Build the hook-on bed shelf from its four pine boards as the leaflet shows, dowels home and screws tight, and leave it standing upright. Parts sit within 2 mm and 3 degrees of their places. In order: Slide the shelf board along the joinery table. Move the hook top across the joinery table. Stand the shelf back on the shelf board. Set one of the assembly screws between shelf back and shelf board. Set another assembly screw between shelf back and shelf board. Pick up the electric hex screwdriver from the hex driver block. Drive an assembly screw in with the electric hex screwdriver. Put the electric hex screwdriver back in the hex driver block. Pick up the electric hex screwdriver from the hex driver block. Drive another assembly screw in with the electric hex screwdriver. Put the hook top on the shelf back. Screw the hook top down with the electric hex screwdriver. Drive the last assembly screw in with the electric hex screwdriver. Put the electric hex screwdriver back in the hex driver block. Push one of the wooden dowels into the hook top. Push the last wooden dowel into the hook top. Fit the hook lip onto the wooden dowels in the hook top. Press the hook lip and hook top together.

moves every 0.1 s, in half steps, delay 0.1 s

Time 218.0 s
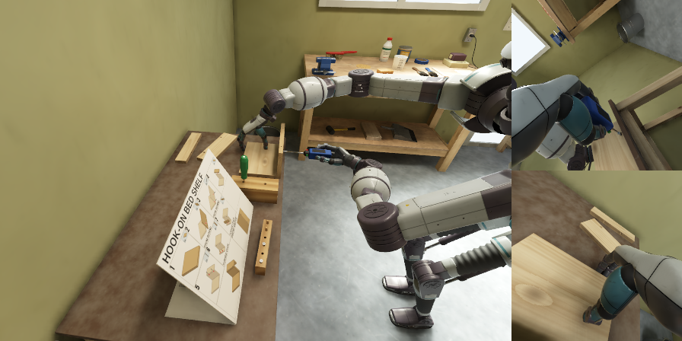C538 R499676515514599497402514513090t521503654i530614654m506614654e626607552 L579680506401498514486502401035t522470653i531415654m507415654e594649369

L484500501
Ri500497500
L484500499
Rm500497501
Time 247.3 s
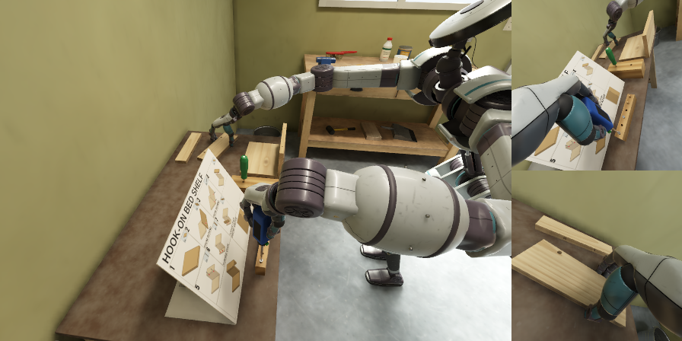C538 R458678530500600500409500542078t521508654i530607655m506607654e584608572 L505629352499600499560500420035t522471653i530416654m506416654e627590320

hold
L500500498
L500496500
L500490500
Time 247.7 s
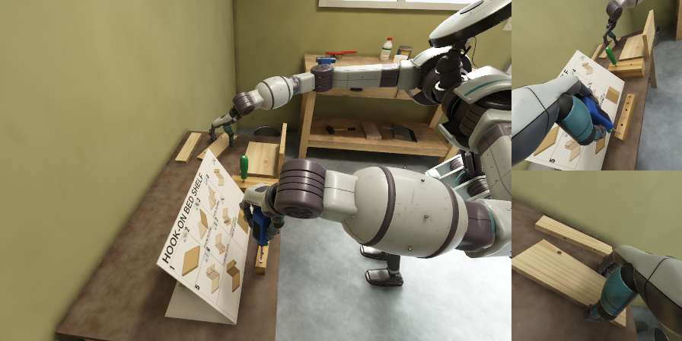C538 R458678530500600500409500542078t521508654i530607655m506607654e584608572 L505629352499600499560499420035t522471653i530416654m506416654e627590320

Rt505549491m501481497 L500484500
L500472500
L502464502e494488503
L502458502e494486503
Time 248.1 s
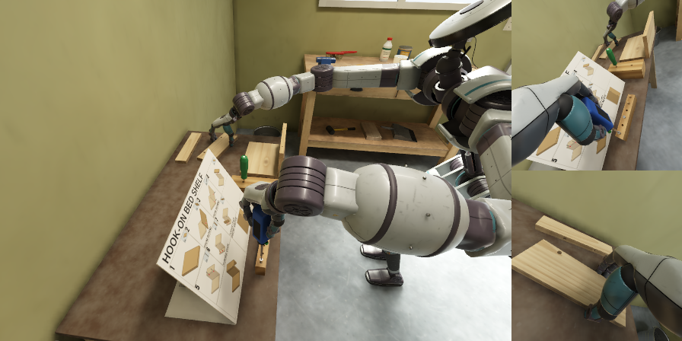C538 R458678530500600500409500542078t522508654i530606655m506607654e585607571 L504626352499600499560500420035t522471653i530416654m506416654e627589320

L500460500e494486503
L500464500
L500466500
L500474502
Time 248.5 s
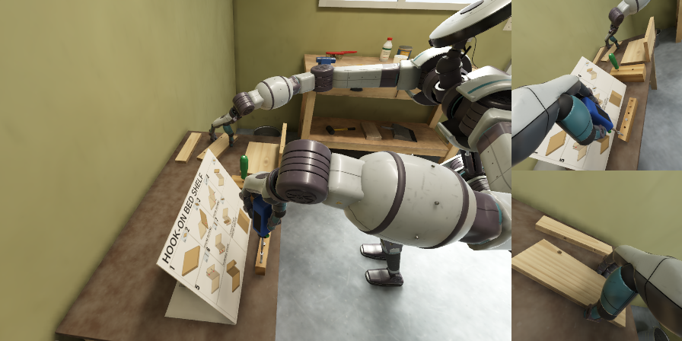C538 R458678530500600500409500542078t522508654i530606655m506607654e584608572 L505619352499600499560500420035t522471653i530416654m506416654e626587320

L500484502
hold
hold
hold
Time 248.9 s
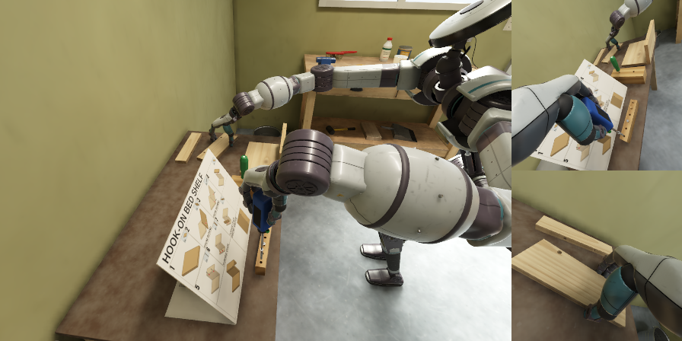C538 R458678530500600500409500542078t522508654i530606655m506607655e584608572 L505615352499600499560500420035t522471653i530416654m506416654e625586321

R500494500 L502488500
R500488500 L502476502
R500474500 L503456506500502500500
R502458500 L504444518
R510434497e504464518 L510442549500506500500
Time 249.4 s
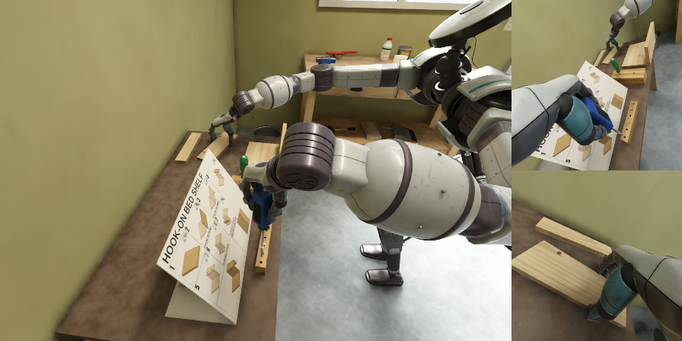C538 R458674529500600501409500542078t522508654i530606655m506607654e584606572 L505610353499600499559500419035t522471653i530416654m506416654e624585322

R526420494e509458531 L519452581498510500500
R553424485498496500500e519462555 L523460598498512500500
R582446477498492500500e528472572 L523464602500512500500
R596458471500490500500e532478571 L521466605502512500500e483488512
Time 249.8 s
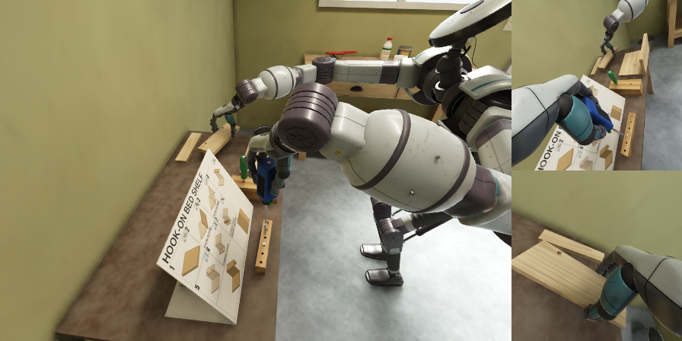C538 R463661528500600500409500541078t523508654i530606655m506607654e586599579 L508601367499600498555499416035t522471653i530416654m506416654e622583323

R599460467500490498500e534482565 L521466603502512500500e479486512
R599460467500490498500e529484554 L521468603502512500500e475488514
R601462467500490496500e531482551 L523470602502512498500e472488519
R599460467500490496500e526478542 L523468602500512500500
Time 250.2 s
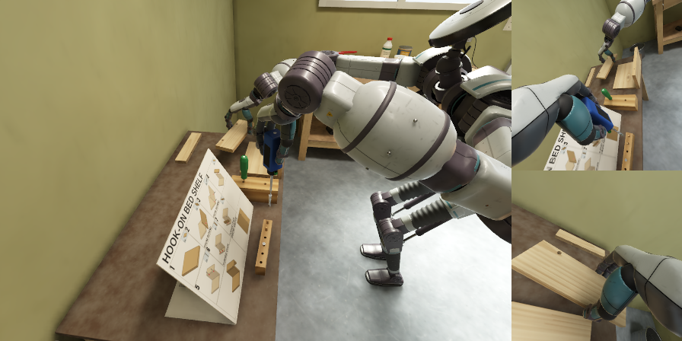C538 R486652520498600501406498533078t522508654i530606655m506607654e595594596 L513594392498600499546499411035t522471653i530416654m506416654e616580327

R599462467500490496500e523480536 L523468602500512500500
R599462467498490498500e523480534 L521466603502512500500
R601460467498490498500e523480532 L521466603502512500500
R602462469500490496500e521482528 L521468603500512500500
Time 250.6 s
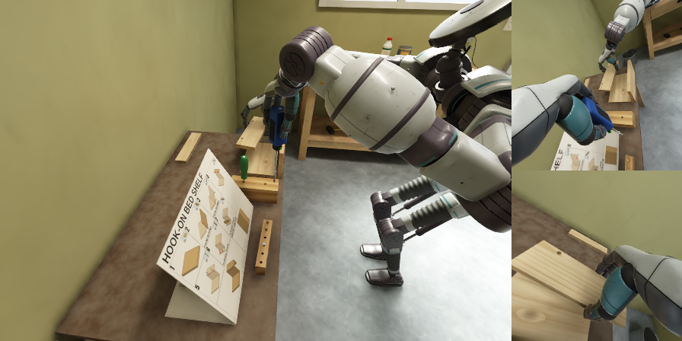C538 R505645514498600501404498527078t522508654i530606655m506607654e599591602 L516588411498600499539499408035t522471653i530416654m506416654e611577331

R599462467500490496500e516480521 L523468602500512500500
R599462467500490498500e513478515 L523468602502512500500
R599462467500490498500e514482517 L521468603502512500500
R592476470500490496500e509486509 L523468602502512500500
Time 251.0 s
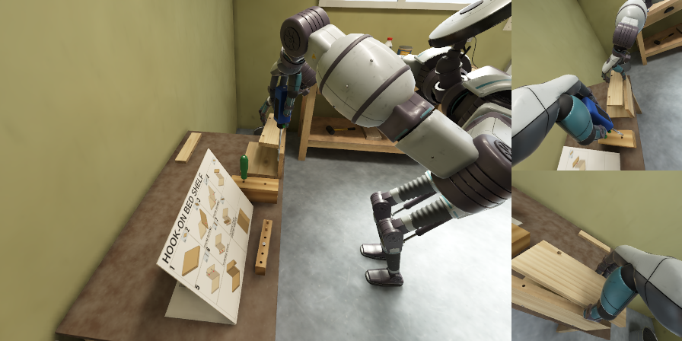C538 R526637508498600501402498520078t522508654i530606655m506607654e603587607 L521582432498600499531499405035t522471653i530416654m506416654e602573339

R578494475500492496500e504496504 L523468602500512500500
R547514484e502506504 L521466603500512500500
R519530492500498498500t502549490m500482497e500516502 L521470601502512500500
R502528498e500514502 L518472591502512500500
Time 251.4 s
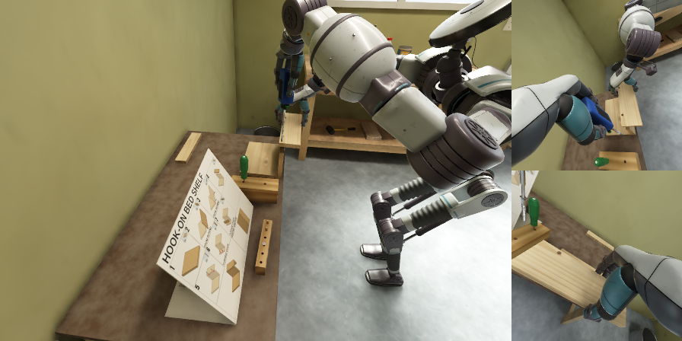C538 R542635503499600501401499515078t522508654i530606655m506607654e604586609 L526576454498600499522499403035t522471653i530416654m506416654e592568350

R500518500e500512500 L515478575500510500500t506454482
R500506500e502502504 L513482553500506500500
L511488531
R502498498498500500500 L505492514502502500500
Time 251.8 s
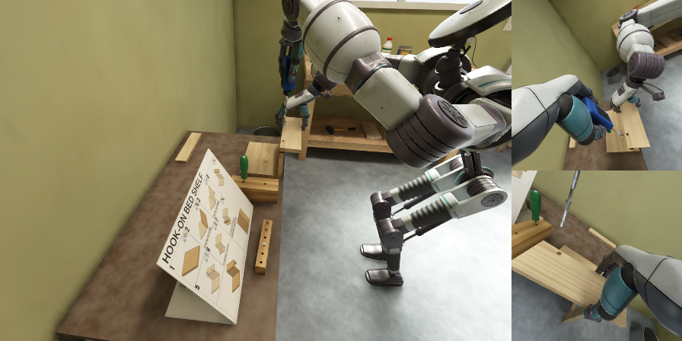C538 R542640503500600502401500514078t522508654i530606655m506607654e604588609 L529571471499600499515499401035t522471653i530416654m506416654e585564360

hold
hold
hold
L502500500
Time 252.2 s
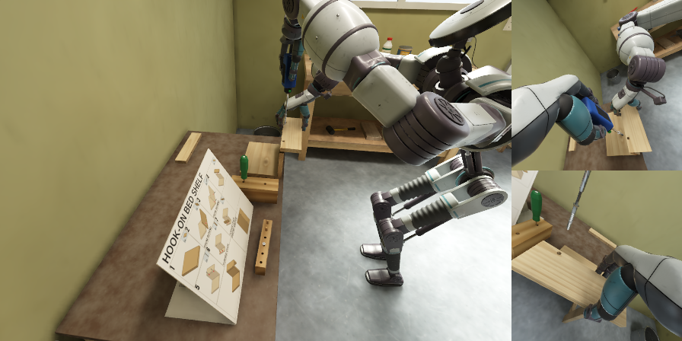C538 R542640502500600501401500514078t522508654i530606655m506607654e604588609 L529571472499600500515500401035t522471653i530416654m506416654e584564361

R500500500 L502504500
R498502500498500500500 L500510500
R496506498496500500500 L498518500
R496508498496500498500 L498526502
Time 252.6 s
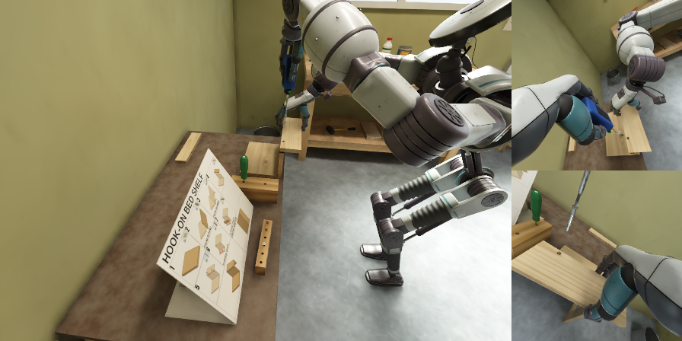C538 R542640502500600501401500514078t522508654i530606655m506607654e604589609 L529572473499600500515500401035t522471653i530416654m506416654e584565361

R496508498496500498500 L498530502
R498506500 L500530502
R500506500 L500530502
R502504500498498500500 L500530502
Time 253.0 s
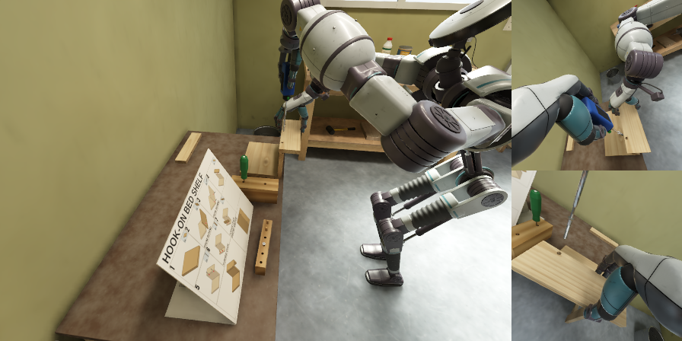C538 R541642502501600498401501514078t522508654i530606655m506607654e605590609 L528578473499600500515500401035t522471653i530416654m506416654e584568360

L498530502e502506496
L498526502e502506496
L500520502
L500514500500500500500
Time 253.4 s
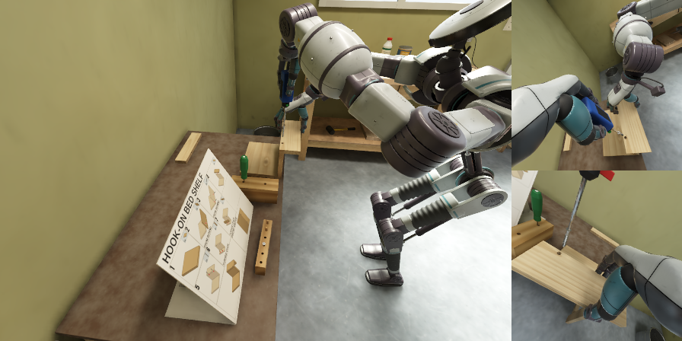C538 R541642502501600498401501514078t522508654i530606655m506607654e605591610 L528585473499600499514500401035t522471653i530416654m506416654e585570359

L500508500
hold
Rt504549490
hold
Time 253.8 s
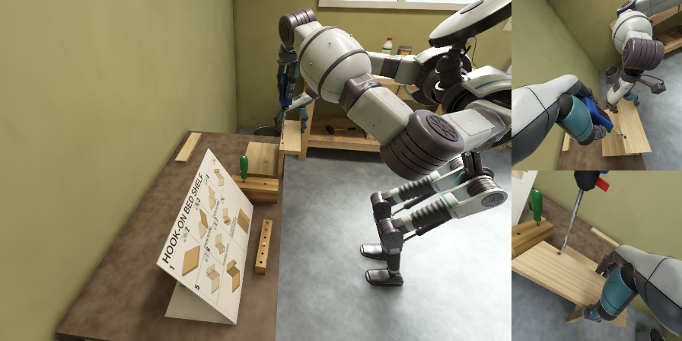C538 R541642502501600498401501514078t522508654i530606655m506607654e605591610 L528587474499600499514500401035t522471653i530416654m506416654e585572359

hold
Lt505454482
R502496500
R502496500500502500500
R502498502
hold
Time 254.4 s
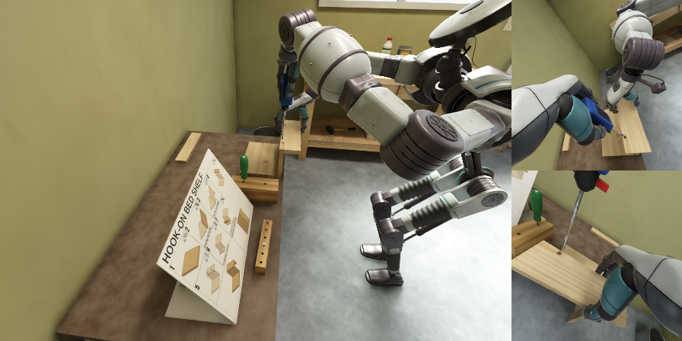C538 R541642502501600498401501514078t522508653i530606655m506607654e605591609 L528587474499600499514500401035t521471653i530416654m506416654e585572359

R500502500
R500500500
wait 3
R500502500 L502500500
R500506500498500498500 L502502498498500500500
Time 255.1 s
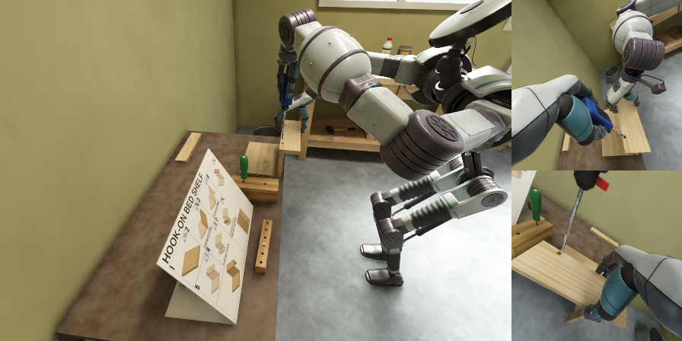C538 R541642502500600498401501514078t522508653i530606655m506607654e605591610 L528587474499600499514500401035t521471653i530416654m506416654e585572359

R500508500498500496500 L504508498
R498510500500500496500 L504512500
L502512500
R500510500 L498508498
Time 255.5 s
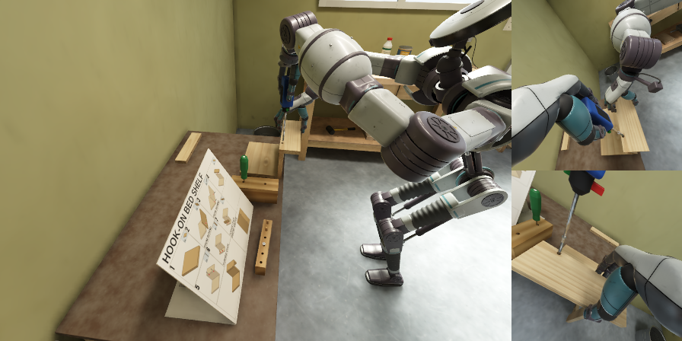C538 R541643502501600498401501515078t522507653i530606655m506606654e605591609 L529590473499600499514499401035t521471653i530416654m506416654e585573358

L498508498
L498508500
L498508500
L498506500
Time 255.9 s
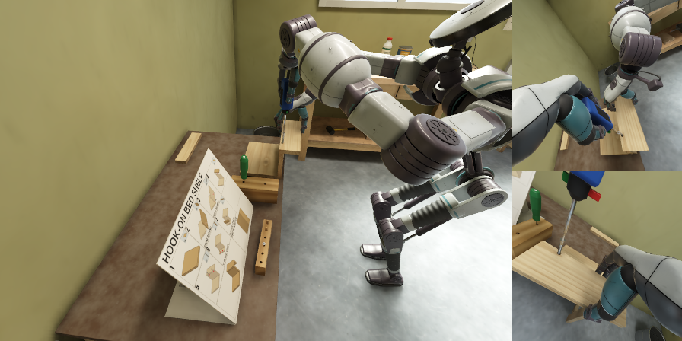C538 R541643502501600498401501515078t522507653i530606655m506606654e605591609 L529592473499600499514499401035t521471653i530416654m506416654e585574358

L498506500
L500504500
L500504500498500500500
hold
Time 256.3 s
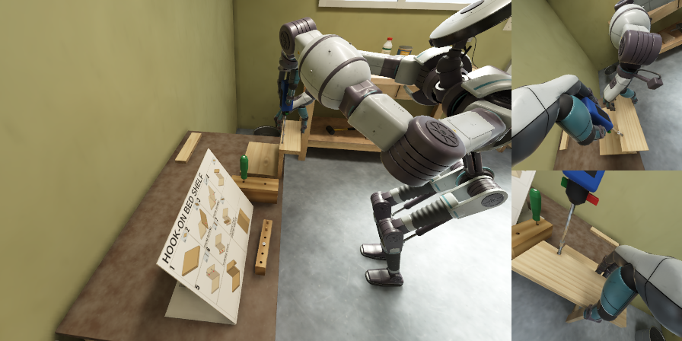C538 R541643502501600498401501514078t522507653i530606655m506606654e605591609 L529593473499600498514499401035t521471653i530416654m506416654e585575357

L498500502
hold
hold
hold
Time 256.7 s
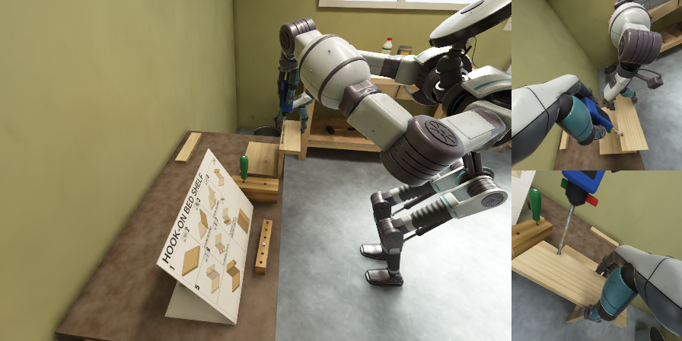C538 R541643502501600498401501515078t522507653i530606655m506606654e605591609 L529593473498600498514498401035t521471653i530416654m506416654e585574358

L500500500
L498504500
L498506500
L498508500
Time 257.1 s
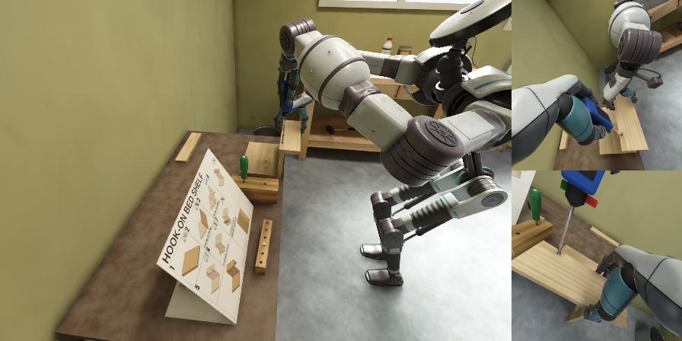C538 R541643502501600498401501515078t522507653i530606655m506606654e605591609 L529594473498600498514498401035t521471653i530416654m506416654e585575358

L500508500
L500506500
L498504500e504498496
L498504500e505496493
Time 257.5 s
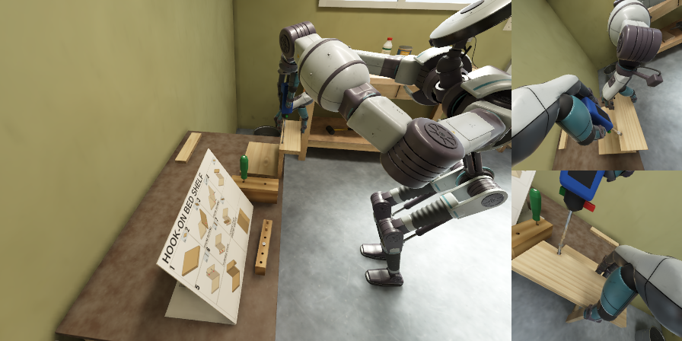C538 R541643502501600498401501515078t522507653i530606655m506606654e605591609 L529596473498600498514498401035t521471653i530416654m506416654e585575357

L498506500
L498508500500500500500
L498510500
L498512500
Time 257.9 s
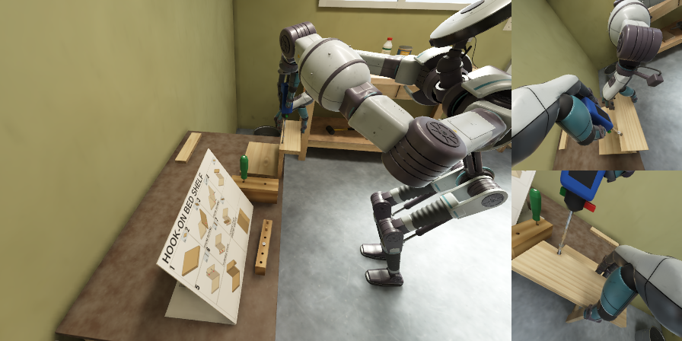C538 R541643502501600498401501515078t522507653i530606655m506606654e605592609 L529596473498600498515499401035t521471653i530416654m506416654e585575357

L498514498
L498514498
hold
L496516500
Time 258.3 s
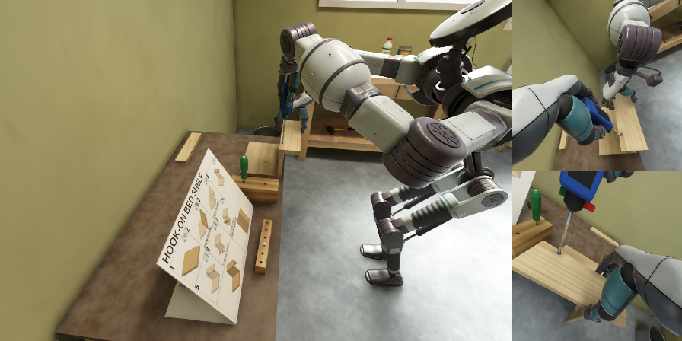C538 R541643502501600498401501515078t522507653i530606655m506606654e605592609 L529596473498600498515499401035t521471653i530416654m506416654e585575357

L496516500
hold
L498518498
hold
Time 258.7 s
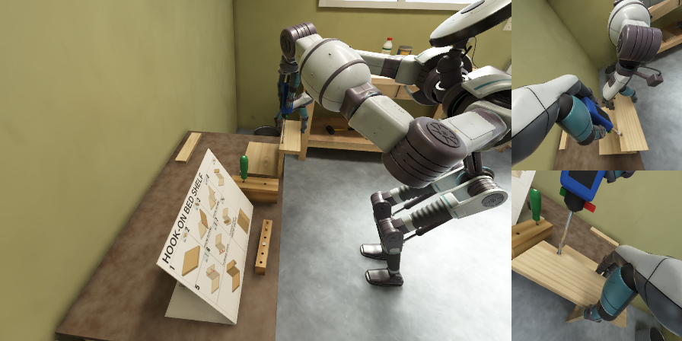C538 R541643502501600498401501515078t522507653i530606655m506606654e605592609 L529596473498600498515498401035t521471653i530416654m506416654e585575357

L496518498
hold
L496520500
hold
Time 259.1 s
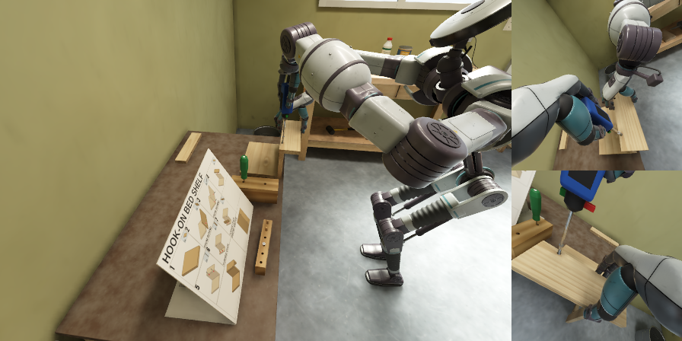C538 R541643502501600498401501515078t522507653i530606655m506606654e605592609 L529596473498600498515499401035t521471653i530416654m506416654e585575357

L496522498
hold
hold
L496524498
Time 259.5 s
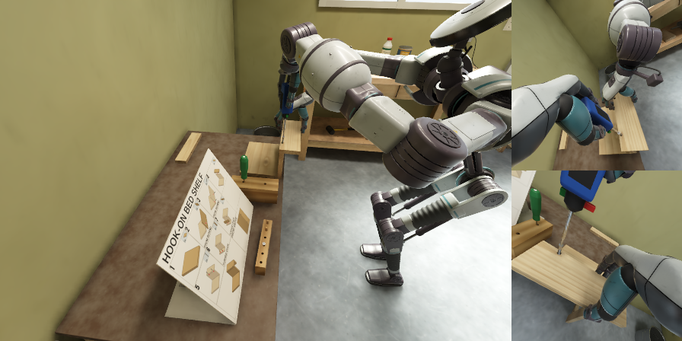C538 R541643502501600498401501515078t522507653i530606655m506606654e605592609 L529596473498600498515499401035t521471653i530416654m506416654e585575357

hold
L496520500
hold
hold
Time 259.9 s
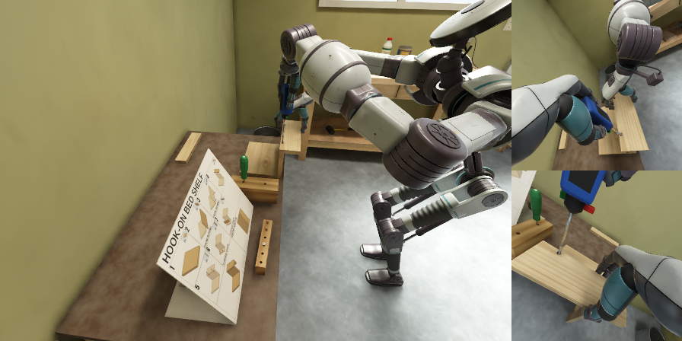C538 R541643502501600498401501514078t522507653i530606655m506606654e605592609 L529597473498600498515499401035t522471653i530415654m506416654e585576357

L496520498
hold
hold
Lt503454482
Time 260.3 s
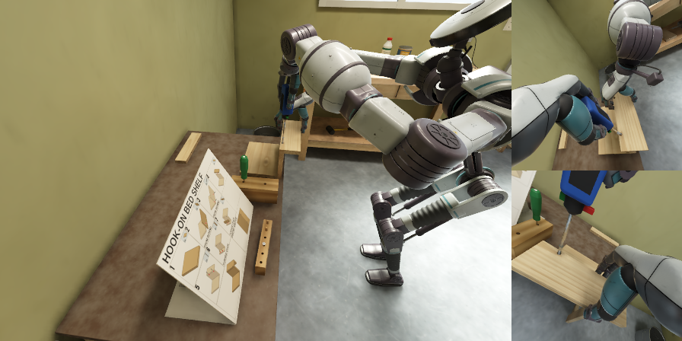C538 R541643502501600498401501514078t522507653i530606655m506606654e605592609 L529597473498600498515498401035t524471653i530415654m506417654e585576357

hold
hold
hold
hold
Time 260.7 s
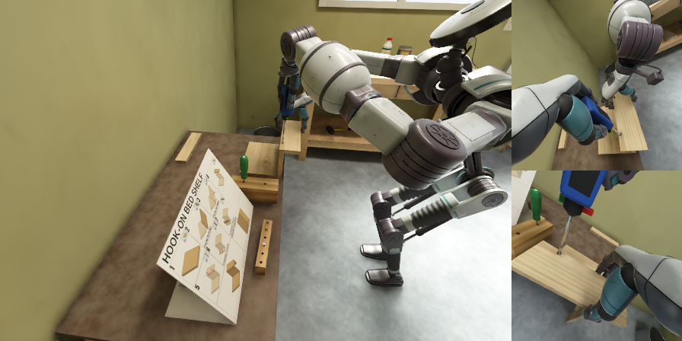C538 R541643502501600498401501514078t522507653i530606655m506606654e605592609 L529598473498600498516498401035t524471653i530415654m506417654e586576356

L496512498t500454482
hold
hold
hold
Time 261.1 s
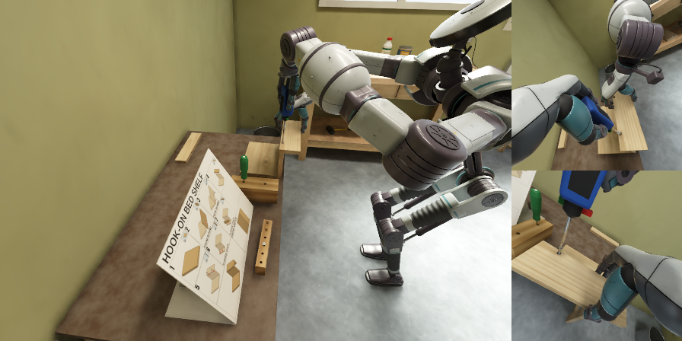C538 R541643502501600498401501514078t522507653i530606655m506606654e605592609 L529598473498600498516498401035t525471653i529415654m506417654e586576356

hold
hold
Lt498454482
hold
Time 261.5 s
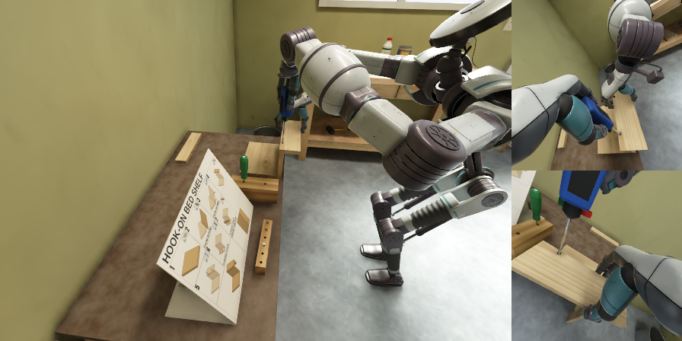C538 R541643502501600498401501514078t522507653i530606655m506606654e605592609 L529599473498600498516498401035t525471653i529415654m506417654e586576356

hold
hold
hold
Lt497454482
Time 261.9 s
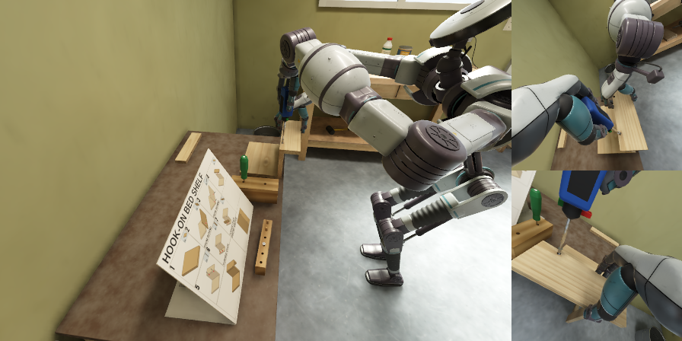C538 R541643502501600498401501514078t522507653i530606655m506606654e605592609 L529599473498600498516498401035t524471653i529415654m506417654e586576356

hold
hold
hold
hold
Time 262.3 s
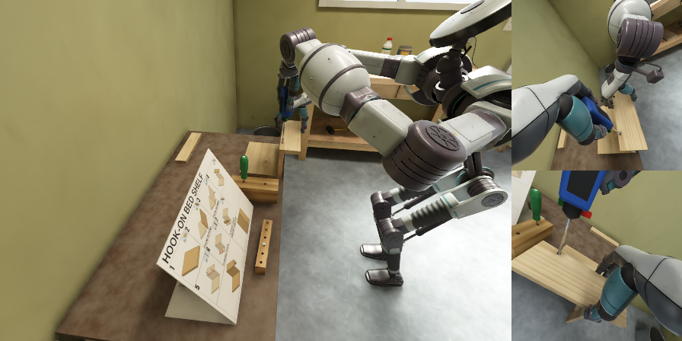C538 R541643502501600498401501514078t522507653i530606655m506606654e605591609 L529599473498600498516498401035t523471653i529415654m506417654e586577356

hold
Rt505550490i499469495m500484498
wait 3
L498504500
Lt498454482
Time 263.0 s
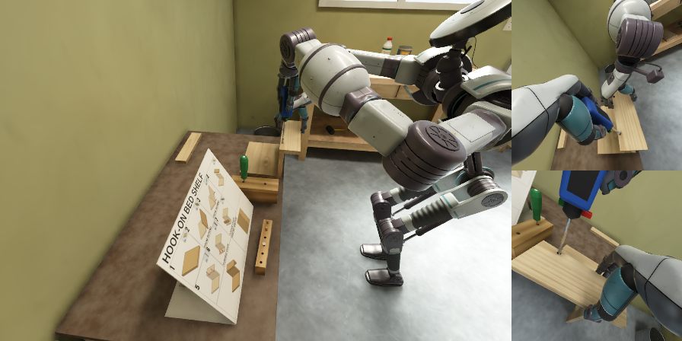C538 R541643502501600498401501514078t522507653i529606654m506606654e605591609 L529599473498600498516498401035t522471653i529415654m506417654e586577356

hold
L498506500
hold
hold
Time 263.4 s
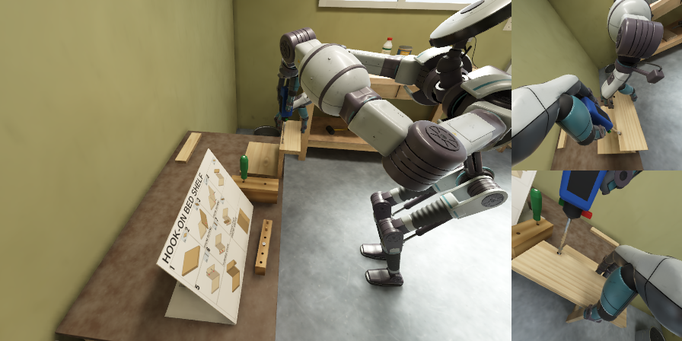C538 R541643502501600498401501514078t522507653i529606654m506606654e605592609 L529599473498600498516499401035t521471653i529415654m506416654e586577356

hold
L498508500
hold
hold
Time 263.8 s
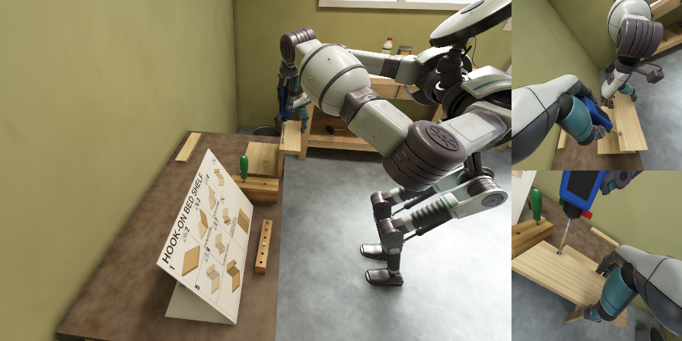C538 R541643502501600498401501514078t522507653i529606654m506606654e605592609 L529599473498600498516499401035t520471653i529415654m506416654e586577356

hold
L496510498
hold
hold
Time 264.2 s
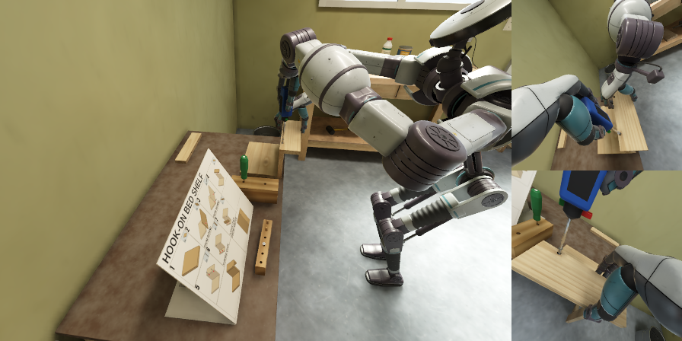C538 R541643502501600498401501514078t522507653i529606654m506606654e605592609 L529599473498600498516499401035t521471653i529415654m506416654e586577356

L498512500
hold
hold
hold
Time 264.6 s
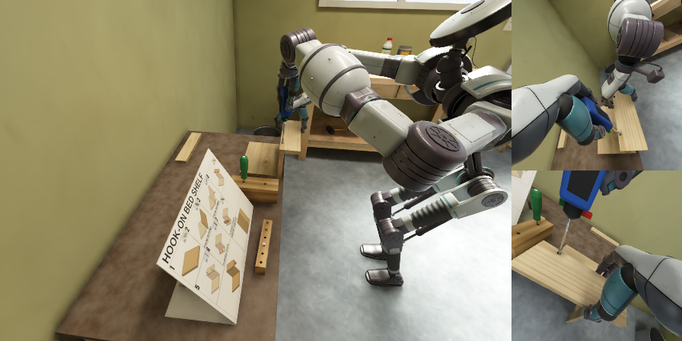C538 R541643502501600498401501514078t522507653i529606654m506606654e605592609 L529599473498600498516499401035t521471653i529415654m506416654e586577356

L498512500
hold
L498514500
hold
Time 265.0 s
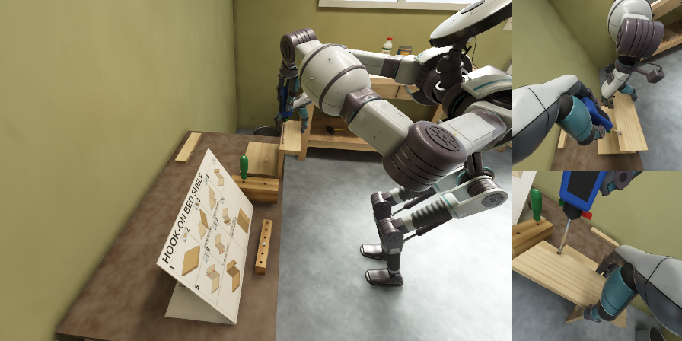C538 R541643502501600498401501514078t522507653i529606654m506606654e605592609 L529599473498600498516499401035t521471653i529415654m506416654e586577356

hold
L496514498
hold
hold
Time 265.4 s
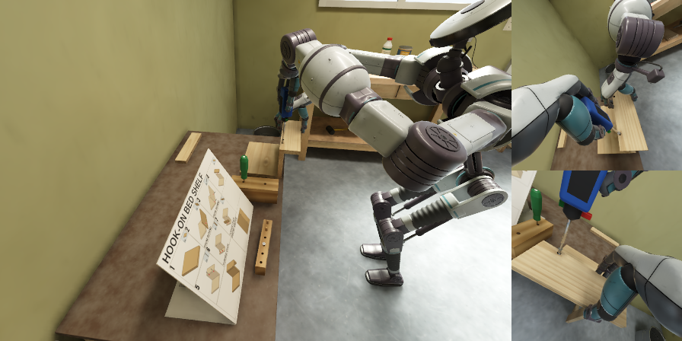C538 R541643502501600498401501514078t522507653i529606654m506606654e605592609 L529600473498600498516499401035t521471653i529415654m506416654e586577356

L498514500
hold
hold
L498514500
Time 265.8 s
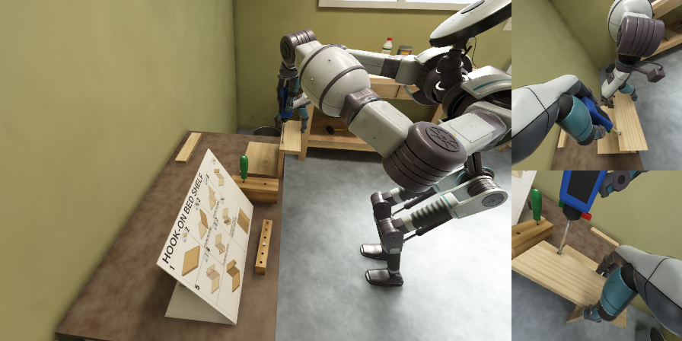C538 R541643502501600498401501514078t522507653i529606654m506606654e605592609 L529600473498600498516499401035t521471653i529415654m506416654e586577356

hold
hold
L498514500
Rt504550490
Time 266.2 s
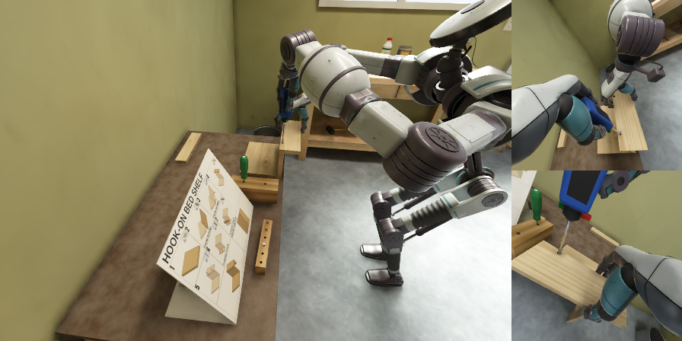C538 R541643502501600498401501514078t522507653i529606654m506606654e605592609 L529600473498600498517499401035t522471653i529415654m506416654e586577356

hold
hold
L498514500
hold
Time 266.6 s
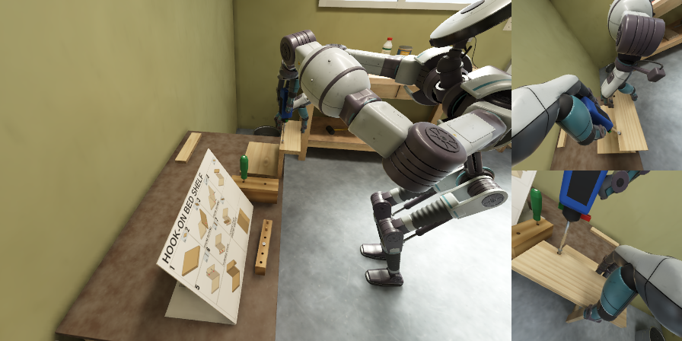C538 R541643502501600498401501514078t522507653i529606654m506606654e605592609 L529601473498600498517499401035t522471653i529414654m506416654e586577356

hold
hold
Lt496455482
hold
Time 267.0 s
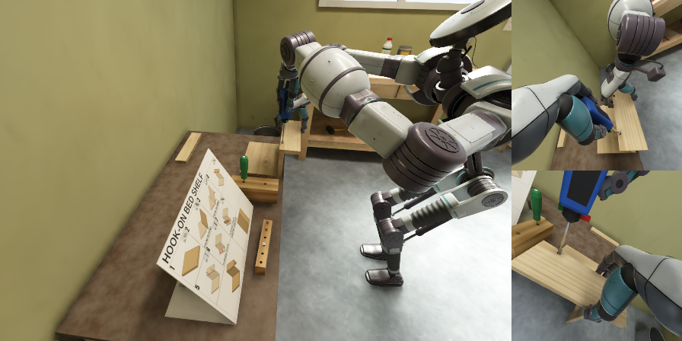C538 R541643502501600498401501514078t522507653i529606654m506606654e605592609 L529601473498600498517499401035t523471653i529414654m506417654e586578356

hold
hold
hold
hold
